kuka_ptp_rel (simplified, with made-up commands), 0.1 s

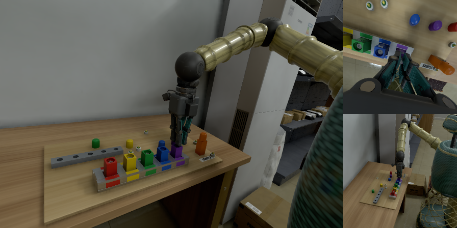R joints 117 22 68 124 -74 -67 -80, 522 60 108, 0 0 -100, -11 -99 0, 8. Torso joints 504. Camera 162 448 355, 69 -65 -30, -65 -75 13

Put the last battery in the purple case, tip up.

PTP_REL {A1 -0.20, A2 -0.10, A3 -0.27, A4 -0.03, A5 -0.31, A6 0.25, A7 0.07}
GRIP(0.0)
